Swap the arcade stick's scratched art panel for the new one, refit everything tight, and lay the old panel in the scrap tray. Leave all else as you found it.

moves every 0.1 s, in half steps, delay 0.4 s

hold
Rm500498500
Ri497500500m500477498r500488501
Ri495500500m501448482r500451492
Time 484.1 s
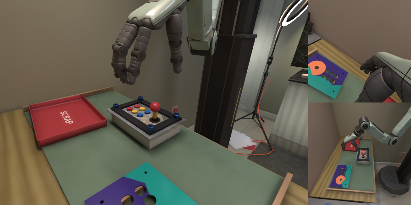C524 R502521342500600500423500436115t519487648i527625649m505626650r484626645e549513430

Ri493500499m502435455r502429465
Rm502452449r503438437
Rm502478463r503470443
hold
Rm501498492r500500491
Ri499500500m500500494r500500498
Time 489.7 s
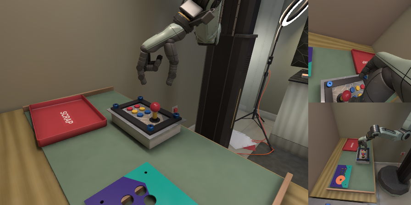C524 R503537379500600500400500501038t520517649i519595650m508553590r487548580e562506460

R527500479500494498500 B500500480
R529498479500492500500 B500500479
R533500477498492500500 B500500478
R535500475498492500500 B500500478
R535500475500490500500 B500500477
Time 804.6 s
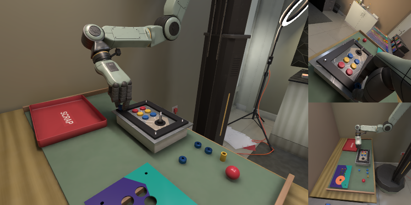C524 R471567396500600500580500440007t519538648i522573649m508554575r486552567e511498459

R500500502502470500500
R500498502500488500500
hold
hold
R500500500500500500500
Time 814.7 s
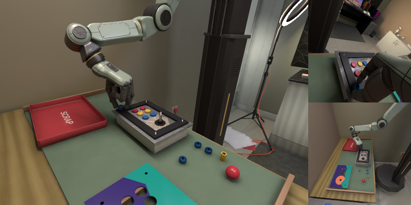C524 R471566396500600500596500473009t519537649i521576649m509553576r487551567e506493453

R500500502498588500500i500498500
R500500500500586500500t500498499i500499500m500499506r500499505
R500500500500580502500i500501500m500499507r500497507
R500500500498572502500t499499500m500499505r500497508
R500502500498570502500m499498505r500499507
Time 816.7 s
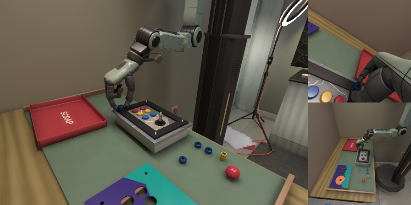C524 R471567396500600500408500460013t519533649i521579650m508552590r487548580e546510483

R500500498500572500500
R502500498502578498500
R500500498502582498500
R500500498502580498500
R500500500502572498500
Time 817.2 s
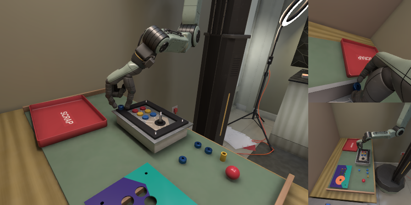C524 R471567396499600499403500526013t519533649i521579650m508552590r487548580e540508470

R500500502502552498500
R500500502500526498500
hold
R500498500
hold
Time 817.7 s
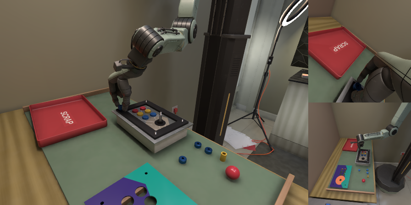C524 R471567396499600500438500579013t519533649i521579650m508552590r487548580e531501451

Rt500504500i500499501
Rt500506500i500497501
R500500500500498500500t500506500i500496501
R500500500500496500500t500503500i501494500
R500500500500494500500t500500499i501493499
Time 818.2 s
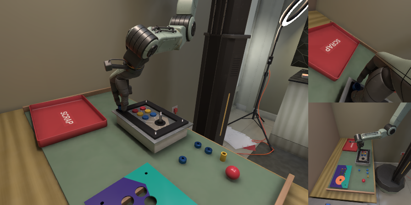C524 R471566396500600500444500583013t519533649i521579650m508552590r487548580e530501450

R500500500500490500500t500503499i500496499
R500500500500484500500t501509498i501492498m500500498r500501499
R502500500500474500500t501514496i502488496m500499496r500500496
R502500500500466500500t501516496i502486496
R500500500500456500500t501514496m500500496r500500496
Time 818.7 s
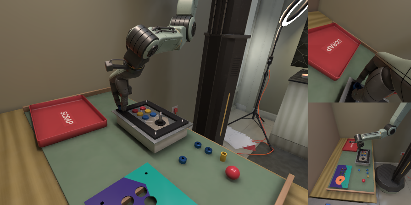C524 R471566396500600500440500580008t519537649i521574651m508552590r487548580e531501451

R500500502500446500500m500500496r500500497
R500500502498440500500m500500496r500500497
R500500502498436500500m500500496r500501497
R500500500498434500500i502486495m500500496r500501497
R500500500498434500500
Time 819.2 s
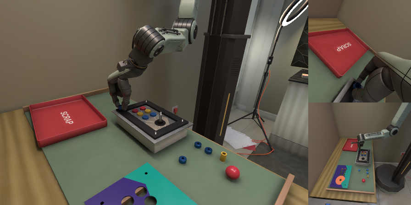C524 R471566396500600501415500552005t520539649i521574651m508552584r487548575e536506461

R500500502498434502500m500500496r500501497
R500500500498436502500
R500500500498440500500
R500500500498444500500m500502498r500501498
R500500500498446500500
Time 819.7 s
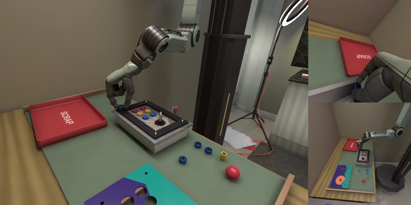C524 R471566396500600500400500491005t520539649i521574650m508552579r487549570e543509478

R500500500500448500500
R500500500500450500500
R500500500500450500500
R502500500500450500500
R502500500500450498500
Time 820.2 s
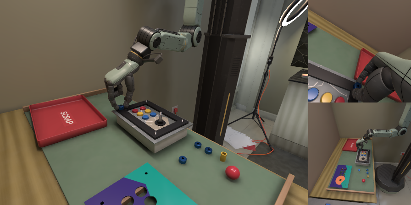C524 R471566396500600500417500445006t520539649i521574650m508554576r486551568e546510485

R500500500500448498500
R500500500498446500500
R502500500500444500500
R502498500500438500500
R500500500500436498500
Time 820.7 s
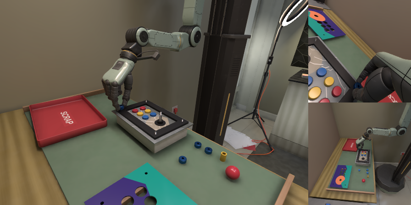C524 R471566396500600500457500410006t519539649i521574650m508554575r486551567e543510483

R500500500500434498500
R500498500500434500500
R500500500502434500500
R500500500502434500500
R502498500500434498500
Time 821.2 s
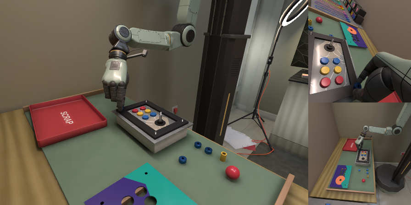C524 R471566396500600500515500401006t519539649i521574650m508554575r486551567e532508476

R502498500500434498500
R500500500502434500500
R500500500502436500500
R502498500500436500500
R502498500500436500500
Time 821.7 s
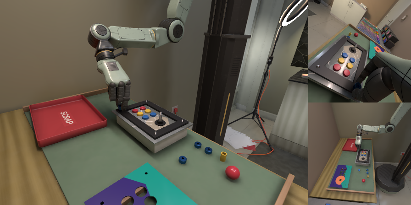C524 R471566396500600499566500425006t519539649i521574650m508554575r486551567e515501464

R500498500502446500500
R500498500502458500500
R500498502502476500500
hold
R500500500500500500500
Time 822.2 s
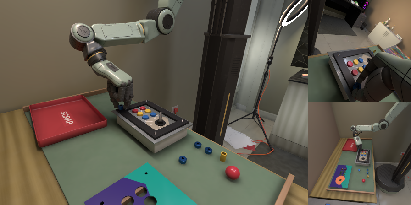C524 R471566396500600500598500482006t519538649i521573650m508554575r486551567e505492451

hold
R502498502t502511497i502489497r500501500
R502498502500502500500t501504499i501496499
R500500500500504500500t500499500i500501500r500499500
R500500500500512500500r500499500
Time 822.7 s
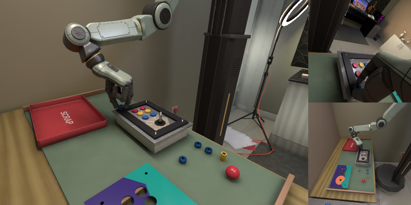C524 R471566396500600500600500493006t519539649i521573650m508554575r486551567e503490448

R500500502500522500500t500499500i500501500
R500500502500540500500
R500500500500560500500t500498500i499503500
R500500502500576500500t500496500i499504500
R500500502498586500500
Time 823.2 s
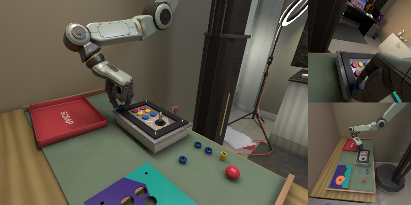C524 R471566396500600500599500483009t519536649i521575650m508554575r486551567e504491450

R502500500498590502500i500501500m500500502r500499504
R502500500498588502500t501500500m500498509r500499506
R500500500498586500500m500499506r500498509
R500500500498580500500m500499509r500499507
R500500500500572502500m500500506r500499506
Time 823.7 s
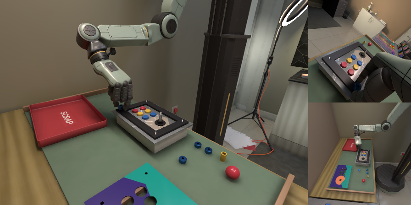C524 R471566396500600501569500428015t519533649i520579650m508554575r486551567e518503466

R500500500500568502500m499500506
R500500500500564502500r500500502
R500500500500558502500m500500502
R500500498498554502500
R500502498500552502500m500500501
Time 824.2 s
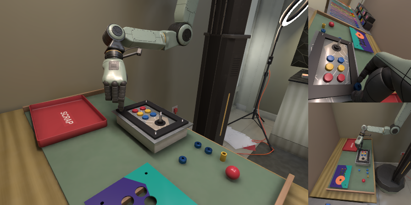C524 R471566396501600501499501400014t519533649i521579650m508552587r487548578e536509478

R500502500500552502500
R500500500500550502500
R500500500500550502500
R500500500500550502500
R500500500500550500500
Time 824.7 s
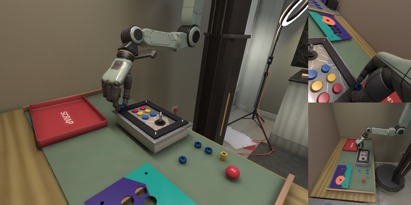C524 R471566396501600500443500418014t519533649i521579650m508552589r487548579e545510484

R500500500500552500500
R500500498500554500500
R500500498500554500500
R500500498502554500500
R500500500502560500500
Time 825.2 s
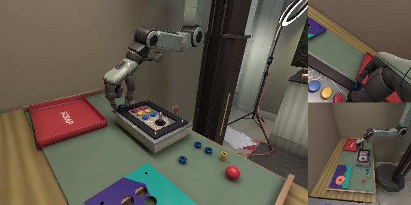C524 R471566396500600500414500450014t519533649i521579650m508552589r487548579e546510484

R500500500500568500500
R500500498500572498500
R500500498502576498500
R500500498502582498500
R500500498502582498500
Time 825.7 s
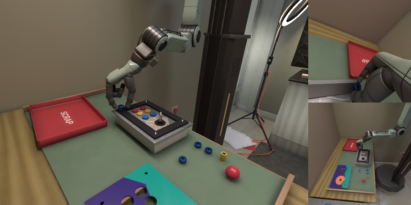C524 R471566396499600499401500511014t519533649i521579650m508552589r487548579e542509474

R500500500502572498500
R500498500502556498500
R500498500500528498500
R500500500500506498500
hold
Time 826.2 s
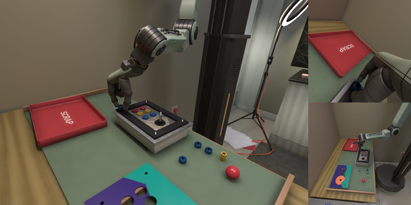C524 R471566396499600500434500575014t519533649i521579650m508552589r487548579e532503453

R500500500500500500500
R500500500
hold
Rt500504500i500496500
Rt500506500i500494500
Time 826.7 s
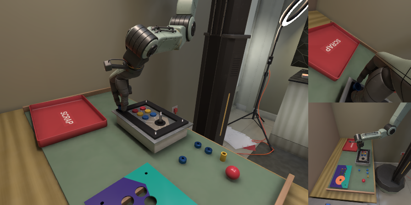C524 R471566396500600500444500583014t519533649i521579650m508552589r487548579e530501450

R500500500500498500500
R500500500500496500500t500505500i501494500
R500500500500494500500t500504499i501495499
R500500500500490500500t501509497i502491497m500500497r500500497
R500500500500484500500t501513495i502486495m500500496r500500496
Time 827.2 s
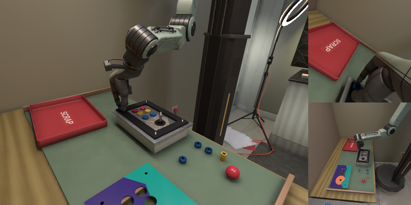C524 R471566396500600500444500583008t520537649i521575651m508552589r487548579e530501450

R500500500500476500500t501513496
R500500500500468500500t501514496m500500496r500500497
R502500500500458500500m500500496r500500497
R502500500500448500500m500500496r500500497
R500500500498440500500i502486496m500500496r500501497
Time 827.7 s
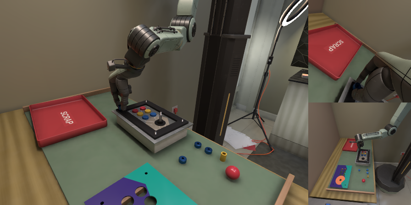C524 R471566396500600500435500576006t520538648i521573650m508552586r487548576e532503453

R500500500498434500500t501513497m500500496r500501497
R500500502498434500500
R502500500498434500500m500500497r500501497
R502500500498434500500
R500500500498436500500m500501497r500501498
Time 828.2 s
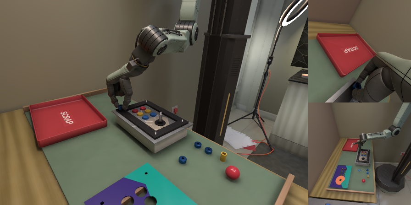C524 R471566396501600500407500537006t520538648i521574650m508553581r487549572e539508468

R500500502498440502500
R500500502498442500500r500501499
R500500500500446500500
R500500500498450500500
R502500500498450498500
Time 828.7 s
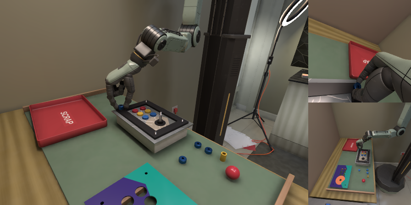C524 R471566396500600500403500475006t519538649i521574650m508553576r487550568e545510482

R502500502500450500500
R500502502500450500500
R500500500500448498500
R500500500500448498500
R500500500500446500500
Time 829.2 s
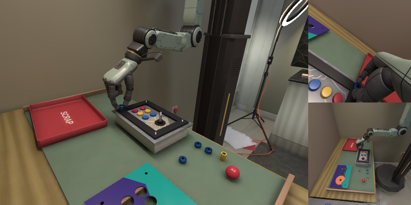C524 R471566396500600500431500427006t519539649i521574651m508554576r486551568e546510485

R500500500500444500500
R500500500500440500500
R500500500500436500500
R500500502500434498500
R500500500500434498500
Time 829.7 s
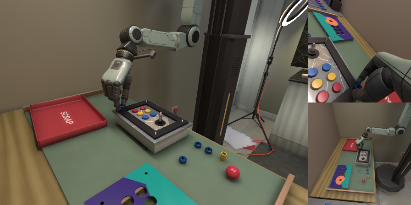C524 R471566396500600500476500403006t519539649i521574650m508554576r486551568e540509481

R500500500502434500500
R500500500502434500500
R500500500500434498500
R500500500500434498500t503513496
R500500500502434500500
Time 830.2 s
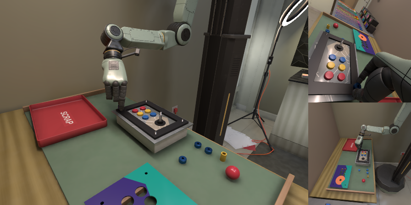C524 R471566396500600500532500405006t519538649i521574650m508554576r486551568e525506471

R500500500502436500500
R500500500500436500500
R500500500500436500500
R500500502502444500500
R500500500502456500500
